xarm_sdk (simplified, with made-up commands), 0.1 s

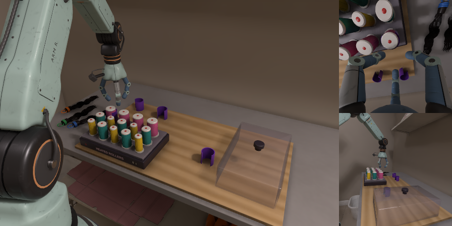R 503 123 138, 0 0 -100, 80 60 0, 52, tips 0 -34 146, 29 17 146, -29 17 146. Base. Camera -234 -344 578, 81 27 -51, 32 -95 0
arm.set_servo_cartesian([502.7, 123.4, 137.5, -180.0, -0.2, 127.0])
arm.set_gripper_position(310)
arm.move_thumb(0.0, -34.0, 146.3)
arm.move_index(29.4, 16.8, 146.1)
arm.move_middle(-29.3, 16.9, 146.3)
base.move(0.0, 0.0, 0.0)

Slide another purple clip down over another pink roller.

arm.set_servo_cartesian([559.6, 116.8, 121.4, -180.0, 0.1, 113.2])
arm.set_gripper_position(334)
arm.move_thumb(0.0, -36.1, 146.3)
arm.move_index(30.6, 17.6, 146.1)
arm.move_middle(-31.1, 18.3, 146.2)
